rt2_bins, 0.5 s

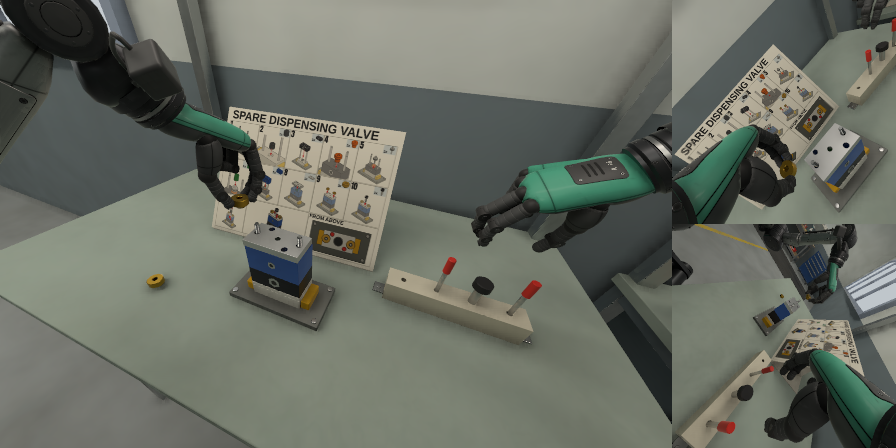R 377 -354 181, 25 -10 -96, 44 90 2, 64, tips 15 7 124, 23 86 125, 7 86 125, -10 40 66, -22 39 59. L 539 28 193, 1 0 -100, -61 79 -1, 18, tips 15 -32 124, 24 -65 125, 6 -64 125, -10 -42 56, -22 -42 51. Base. Head -16 22. Camera 206 -25 376, 77 -25 -59, -26 -96 7

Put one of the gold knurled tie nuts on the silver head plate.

0 128 128 128 128 128 128 87 128 128 128 128 128 128 128 128 128 128 128 128 128 128 128 111 114 121 128 128 132 246 128 128 128 128 128 128 128 128 128 128 128 128 128 128 128 128 128 128 128 128
